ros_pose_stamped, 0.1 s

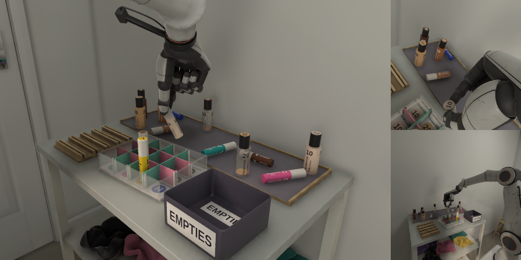R 649 88 956, -8 20 -98, 90 43 2, 6, tips 22 46 176, 23 84 178, 10 64 89, -15 60 79, -31 59 72. Base. Camera 115 -455 1200, 71 60 -38, 65 -76 1
pose: {position: {x: 0.6494, y: 0.0883, z: 0.9555}, orientation: {x: -0.529, y: -0.842, z: -0.065, w: 0.090}}
gripper: {position: 0.0065}
thumb: {thumb_x: 0.0216, thumb_y: 0.0463, thumb_z: 0.1758}
index: {index_x: 0.0227, index_y: 0.0845, index_z: 0.1779}
middle: {middle_x: 0.0096, middle_y: 0.0637, middle_z: 0.0891}
ring: {ring_x: -0.0147, ring_y: 0.0605, ring_z: 0.0791}
little: {little_x: -0.0313, little_y: 0.0595, little_z: 0.0718}
base: {forward: 0.0000, left: 0.0000, turn_left: 0.000}

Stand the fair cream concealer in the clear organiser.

pose: {position: {x: 0.6241, y: 0.1069, z: 0.9668}, orientation: {x: -0.505, y: -0.841, z: -0.103, w: 0.167}}
gripper: {position: 0.0000}
thumb: {thumb_x: 0.0223, thumb_y: 0.0559, thumb_z: 0.1733}
index: {index_x: 0.0240, index_y: 0.0751, index_z: 0.1747}
middle: {middle_x: 0.0096, middle_y: 0.0634, middle_z: 0.0891}
ring: {ring_x: -0.0143, ring_y: 0.0602, ring_z: 0.0795}
little: {little_x: -0.0304, little_y: 0.0591, little_z: 0.0722}
base: {forward: -0.0001, left: 0.0000, turn_left: 0.000}
